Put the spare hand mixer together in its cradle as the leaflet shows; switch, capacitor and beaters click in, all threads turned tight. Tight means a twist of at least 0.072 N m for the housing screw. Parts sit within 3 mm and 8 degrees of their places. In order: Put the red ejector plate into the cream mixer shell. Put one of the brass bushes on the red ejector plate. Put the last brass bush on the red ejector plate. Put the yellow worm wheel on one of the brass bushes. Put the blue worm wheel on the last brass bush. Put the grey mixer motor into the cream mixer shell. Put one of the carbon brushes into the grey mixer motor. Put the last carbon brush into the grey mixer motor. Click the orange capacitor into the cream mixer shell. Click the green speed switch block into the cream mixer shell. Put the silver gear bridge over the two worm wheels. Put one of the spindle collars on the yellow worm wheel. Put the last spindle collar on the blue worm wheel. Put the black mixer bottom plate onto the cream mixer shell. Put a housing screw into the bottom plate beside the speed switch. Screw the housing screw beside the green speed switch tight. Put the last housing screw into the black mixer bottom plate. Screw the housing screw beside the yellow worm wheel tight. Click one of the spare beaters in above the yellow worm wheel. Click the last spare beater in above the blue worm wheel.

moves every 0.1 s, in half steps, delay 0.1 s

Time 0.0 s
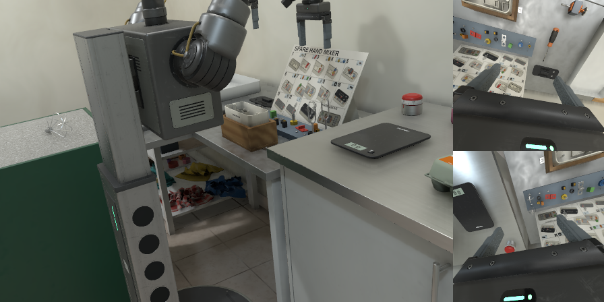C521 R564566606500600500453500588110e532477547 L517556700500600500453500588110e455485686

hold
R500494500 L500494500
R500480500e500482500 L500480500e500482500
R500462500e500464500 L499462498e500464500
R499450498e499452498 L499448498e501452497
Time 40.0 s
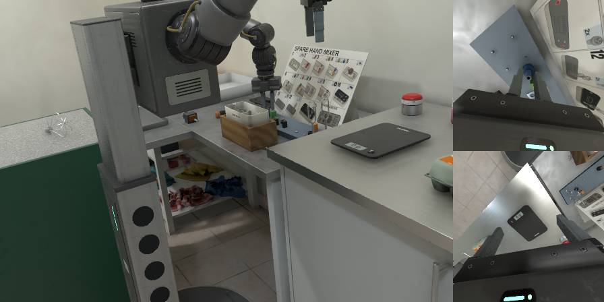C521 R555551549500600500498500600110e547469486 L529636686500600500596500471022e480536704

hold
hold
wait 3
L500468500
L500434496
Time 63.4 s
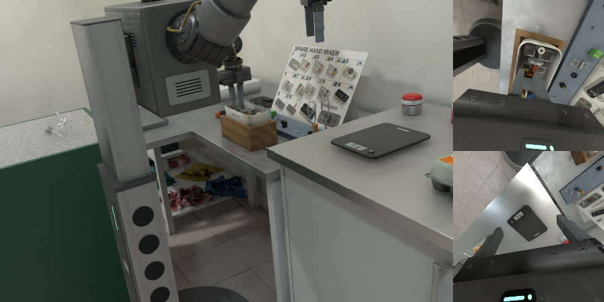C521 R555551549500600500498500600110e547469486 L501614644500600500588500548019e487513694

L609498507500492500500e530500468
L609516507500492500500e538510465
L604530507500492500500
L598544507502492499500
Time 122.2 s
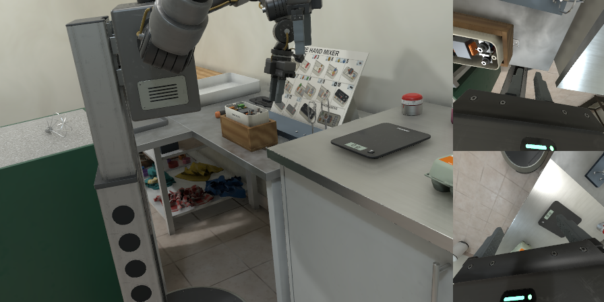C521 R540551512500600499530501595110e515469457 L529604598477597490541500409024e526514662

B486500469
B494500488
R510502513
hold
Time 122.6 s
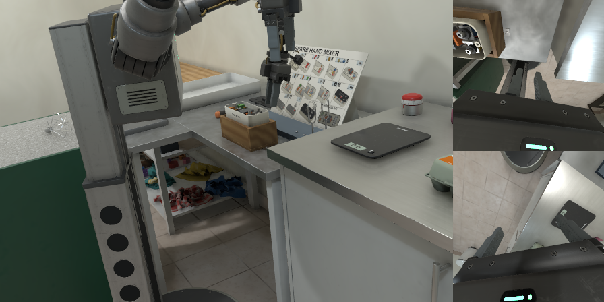C521 R530550503501600500537500593110e498469448 L525603589477597492534500406024e530514652

R503500501
hold
hold
hold
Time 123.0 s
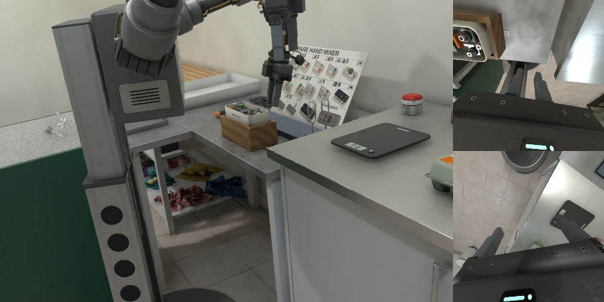C521 R531551503500600500537500593110e499469449 L526603589477597492535500406024e529514652

hold
hold
hold
L497498499
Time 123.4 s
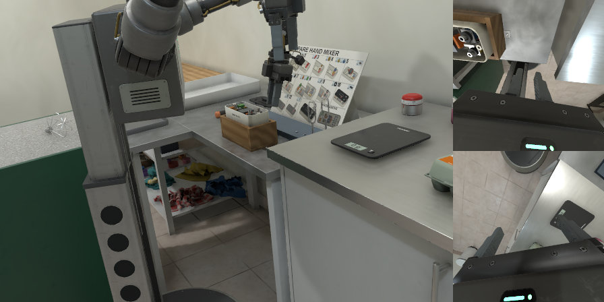C521 R531551504500600500537500593110e499469449 L526604590477597492535500406024e529514652

L499500509500498500512
L502506547501486497500
L503514587501474497500
L503516611502466495500
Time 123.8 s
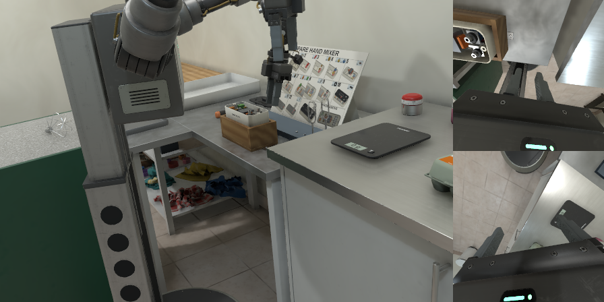C521 R531551503500600500537500593110e499469449 L527604595478597491540500408035e528514656

L502518616502466495500
L502516616502466495500e439510603
L503518613503466497500e434508596
L505516612505466496500
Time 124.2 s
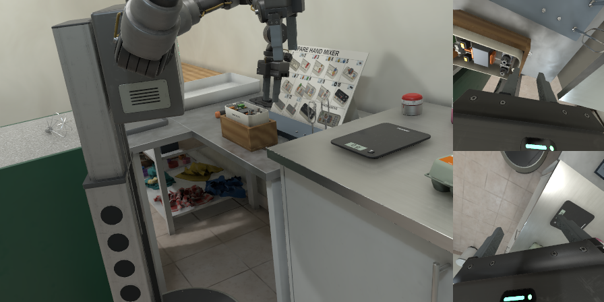C521 R531551504500600500537500593110e499469449 L527608619484598487561500421036e518518678

L504518615505466496500
L504518620505464496500
L504518620506464498500
L503518618506466498500
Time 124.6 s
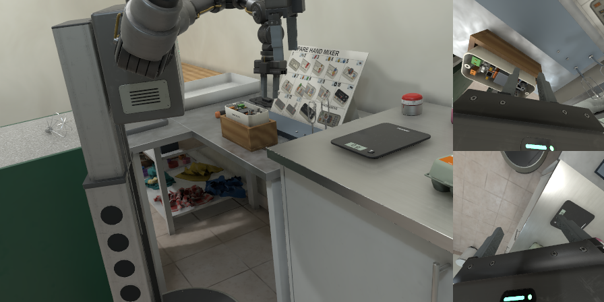C521 R531551504500600500537500593110e499469449 L528612643490599487579500439036e503521696

L504518615506466498500e429514553
L503518613506466498500e432512545
L504518615506464498500e436516539
L503518618506466498500e442516532
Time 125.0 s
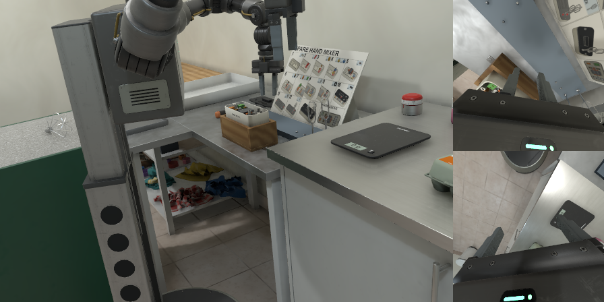C521 R531551504500600500537500593110e499469449 L529615667494599488591500460036e488524707

L504518620506466498500e450512525
L503518618506466498500
L503516618507464497500
L502516616508464499500
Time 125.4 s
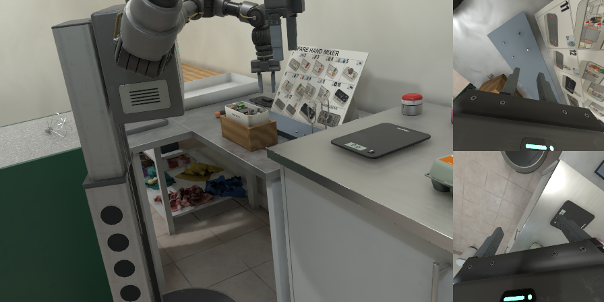C521 R531551504500600500537500593110e499469449 L530619691498599490599500483036e477528713

L502518616506466500500
L502518616506466500500
L505518617506466500500
L505516617507466501500e519506494
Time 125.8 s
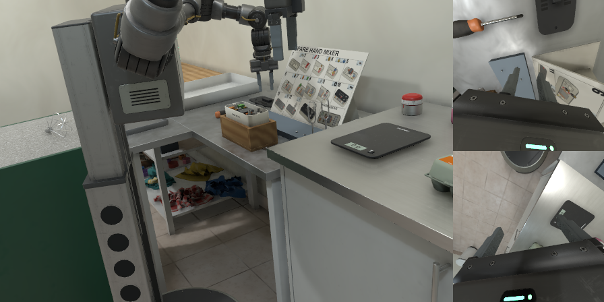C521 R531551504500600500537500593110e499469449 L530623715501600494600500508036e473531715

L505516617507466501500
L505516617507464501500
L503520613505466502500
L504522600504470500500
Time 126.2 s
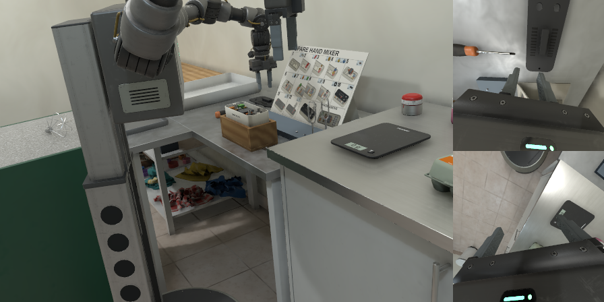C521 R531551504500600500537500593110e499469449 L530626739500600497594501533036e479534713

L506520582504476500500
L506512547504486500500
hold
hold
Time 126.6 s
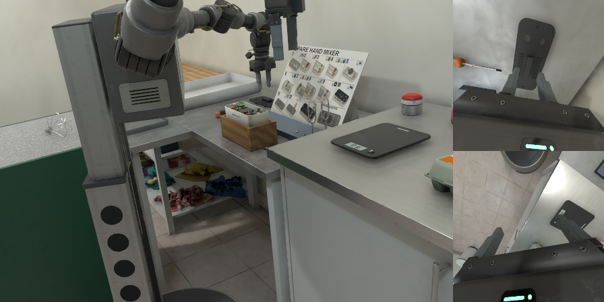C521 R531551504500600500537500593110e499469449 L531630753500600499589500546036e492542706

hold
hold
hold
hold
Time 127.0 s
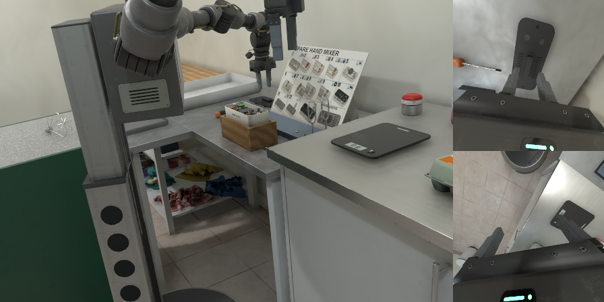C521 R531551504500600500537500593110e499469449 L531629753500600500589500546036e493542705

L502500499
hold
hold
hold
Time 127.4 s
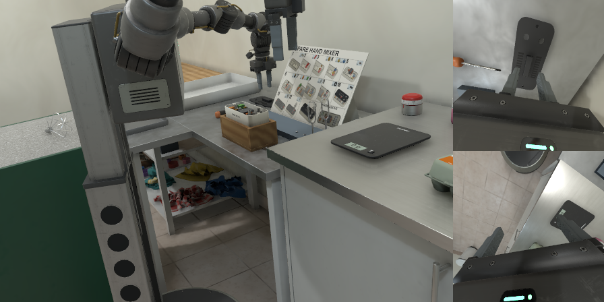C521 R531551504500600500537500593110e499469449 L531629753500600500589500546036e493543705

L500522500
L500544500
L499554498
L500550500
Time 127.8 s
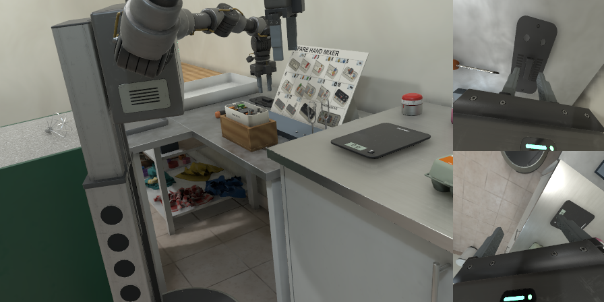C521 R531551504500600500537500593110e499469449 L531635753500600500589500546036e494546704

L500544500
L500540500
L500524500
hold
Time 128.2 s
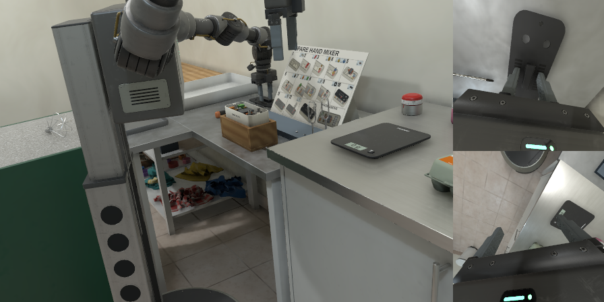C521 R531551504500600500537500593110e499469449 L531644753500600500589500546036e496554701

L500500500
L500500500500500500464
hold
hold
hold
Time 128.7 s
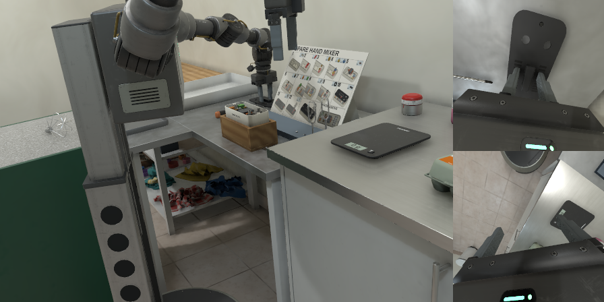C521 R531551504500600500537500593110e499469449 L531645753500600500589500546029e496556701

hold
hold
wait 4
L497498499
hold
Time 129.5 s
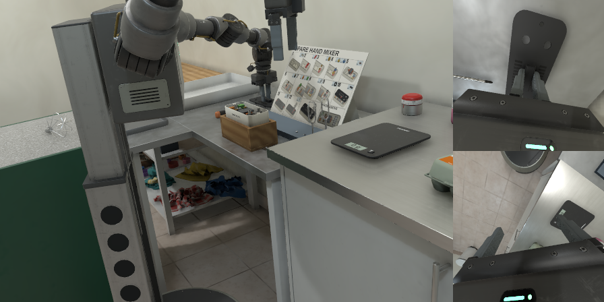C521 R531551504500600500537500593110e499469449 L531645753500600500589500546017e496556701

hold
hold
L500482500
L500466500500500500519
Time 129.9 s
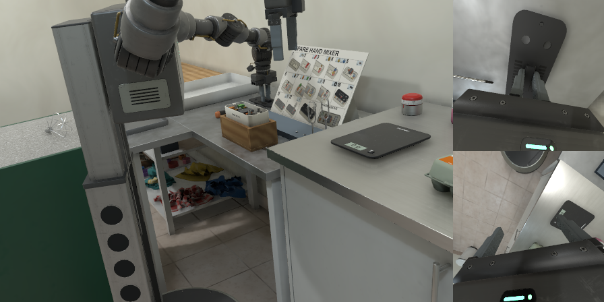C521 R531551504500600500537500593110e499469449 L531644753500600500589500546017e496555701

L500446500
L499434498
L499440498
L499460498
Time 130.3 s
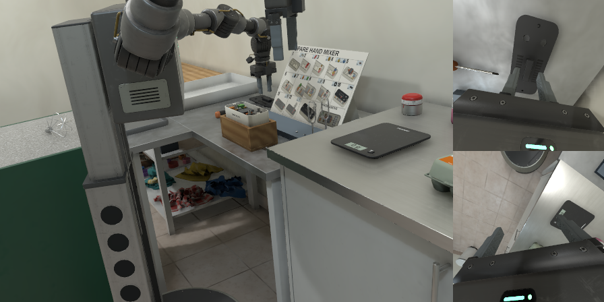C521 R531551504500600500537500593110e499469449 L531633753500600500589500546036e494547704

L500480500
hold
hold
hold
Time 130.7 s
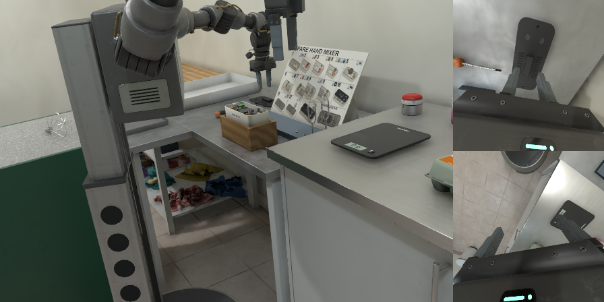C521 R531551504500600500537500593110e499469449 L531629753500600500589500546036e493543705

hold
L500520500
L500542500
L499554503
L501552502
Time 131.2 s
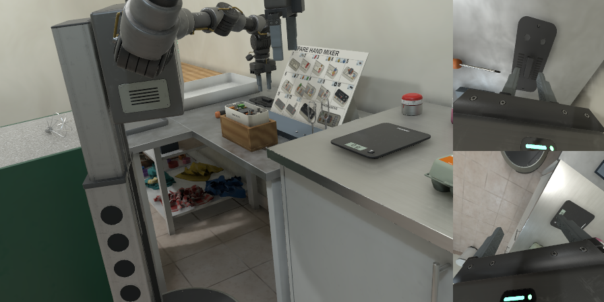C521 R531551504500600500537500593110e499469449 L531633753500600500589500546036e494546704

L500546500
L499540498
L500524500
hold
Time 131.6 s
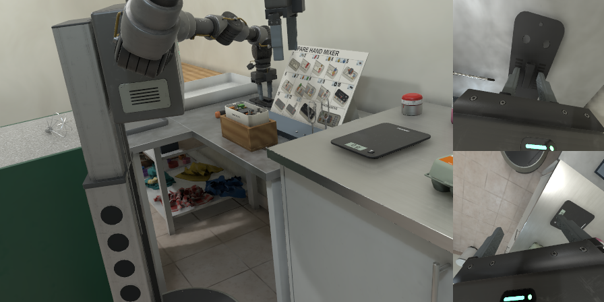C521 R531551504500600500537500593110e499469449 L531643753500600500589500546036e496554701

hold
L500500500502500499464
hold
hold
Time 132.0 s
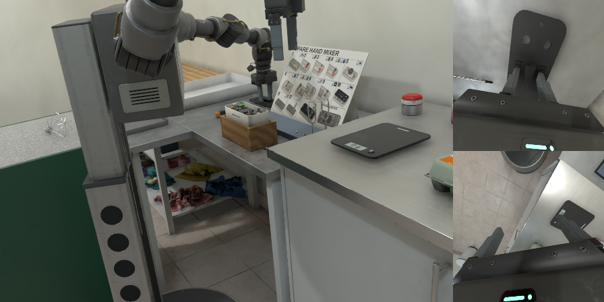C521 R531551504500600500537500593110e499469449 L531645753500600500589500546036e497556701

hold
hold
hold
hold
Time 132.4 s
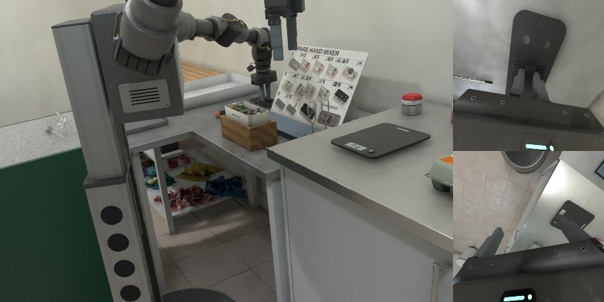C521 R531551504500600500537500593110e499469449 L531644753500600501589500546017e496555701

hold
L500470500
L500440500
L500416500
L497408497
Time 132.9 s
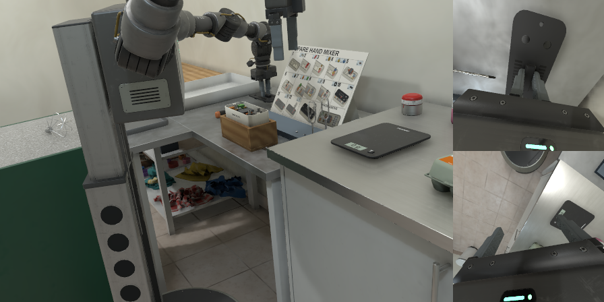C521 R531551504500600500537500593110e499469449 L531637754500600501589499546017e495550703

L497404499
L499408498
L499428498
L499448498
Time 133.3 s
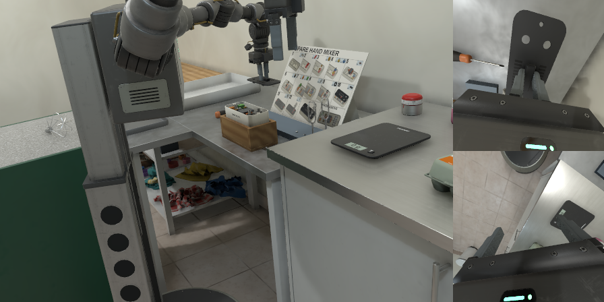C521 R531551504500600500537500593110e499469449 L531618753501600501589499546017e491537706

L500472500
L500488500
hold
hold
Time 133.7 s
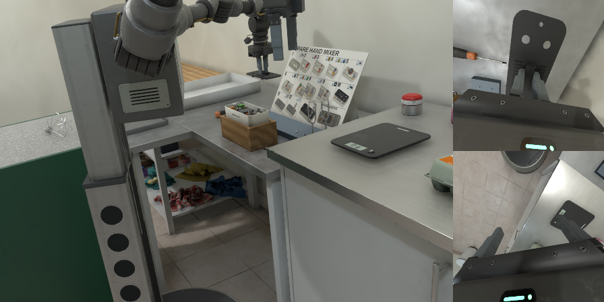C521 R531551504500600500537500593110e499469449 L531613753500600501589500546017e491533706

B499500501
B490500508
B477500519
L492498501499498498500 B467499527
R486494502 L486496502 B468499527
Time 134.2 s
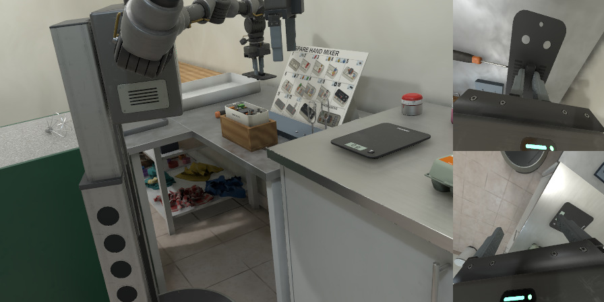C521 R529551506500600500535500594110e497469450 L523614755499600501588500548017e483533707

B480500516
L507498497
R522510495
L520504496
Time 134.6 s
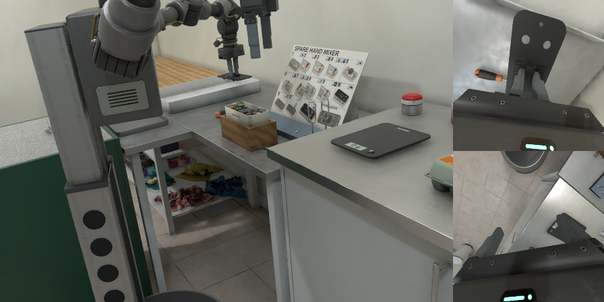C521 R518549511502600500530500596110e494469453 L499613759502600500584498554017e465533709

hold
hold
hold
hold
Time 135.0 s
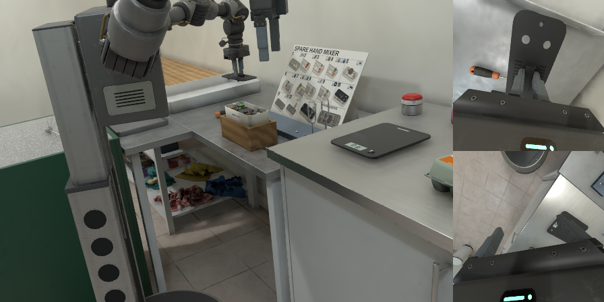C521 R522551510500600500530500595110e494469453 L502613759500600500585500553017e467533709

hold
hold
hold
L496494500
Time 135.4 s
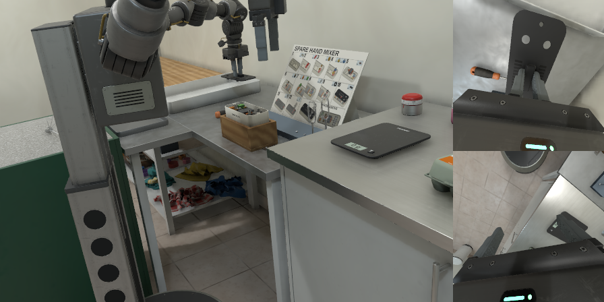C521 R522551510500600500530500595110e494469453 L502613759500600500585500553017e466533709

L496478500
L500466494500504500500
L503470466500524500500
L504480436500548500500
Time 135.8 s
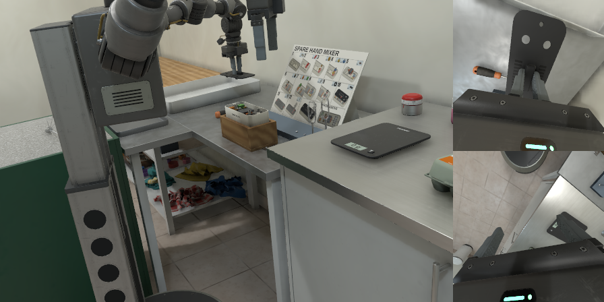C521 R521551510500600500530500595110e494469453 L502610759500600500585499553017e466531709

L500486411500568500500
L501492396500580500500
L502498384498586501500
L506502378498590501500
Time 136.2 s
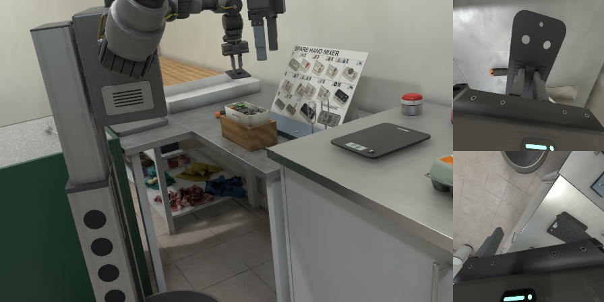C521 R521551510500600500530500595110e494469453 L502607743500600501599499512017e450526715

L504502379498590501500
L503500382498590501500e494492500
L501500381498592501500e504490498
L502502378498592501500e517486493
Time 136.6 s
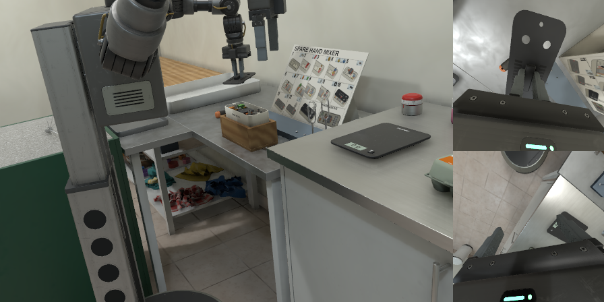C521 R522551510500600500530500595110e494469453 L503607719501600501587500451017e444525716

L504502379498590501500
L503502380498590501500
L504500379498590501500
L503502380499590503500
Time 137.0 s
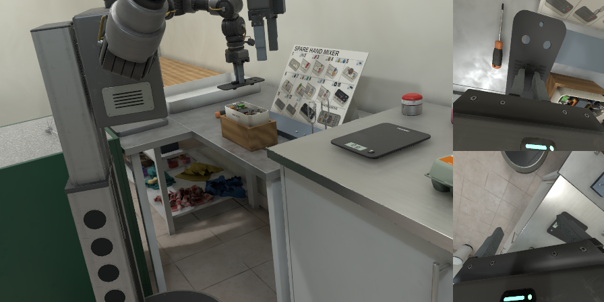C521 R521551510500600500530500595110e494469453 L504607694502600501540500408017e449523715

L503502380499590503500e570478471
L503502380499592503500e578476464
L504502379499590503500e584480457
L504502377498592501500e588482446
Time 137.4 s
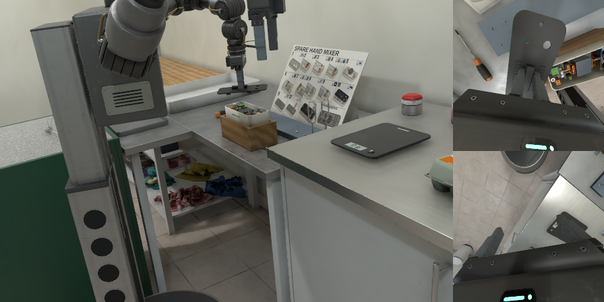C521 R521551510500600500530500595110e494469453 L505607671501600501478501402017e462519709

L503502380498590501500
L503502380498590501500
L501512407499570503500
L501528444498542501500
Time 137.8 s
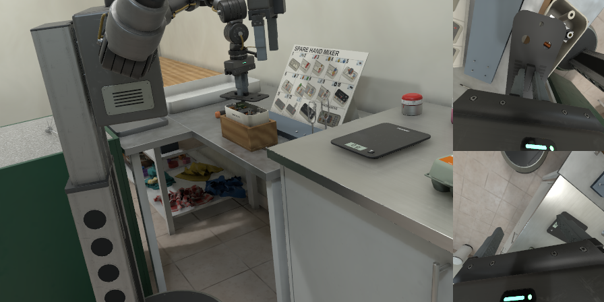C521 R521551510500600500530500595110e494469453 L505608646501600500423500436017e481516696

L500528474500520500500
L500516494
hold
L498500501
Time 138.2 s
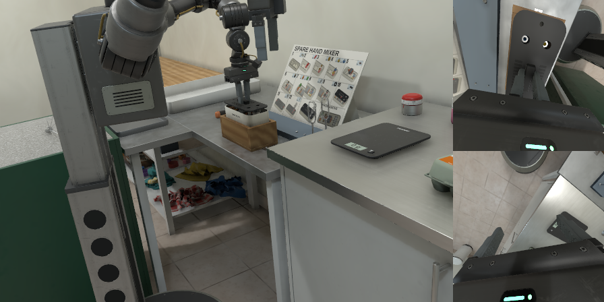C521 R521551510500600500530500595110e494469453 L505612638500600500412500453017e488518691

hold
hold
L502502499498500501500
hold
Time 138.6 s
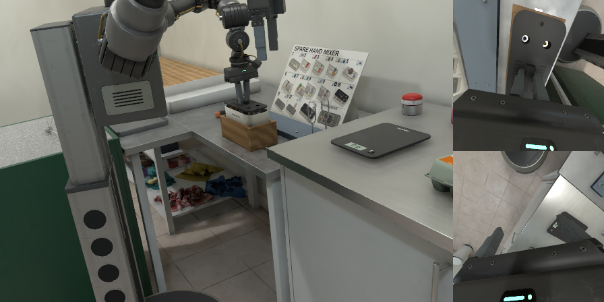C521 R521551510500600500530500595110e494469453 L505612638500600500412500453017e488519691

L500506500
L500510500
L500512500
L500510500
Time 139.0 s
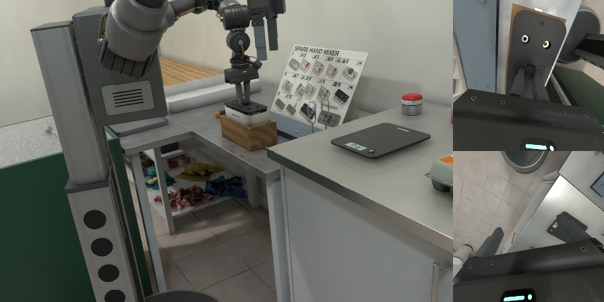C521 R521551510500600500530500595110e494469453 L505614638500600499412499453017e488520691

L500498500
hold
hold
L500500500
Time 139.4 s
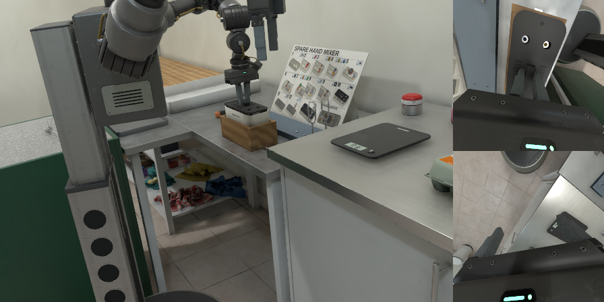C521 R521551510500600500530500595110e494469453 L506614638500600499412499453017e488520691

hold
hold
hold
L502500499
L504500498503500501500
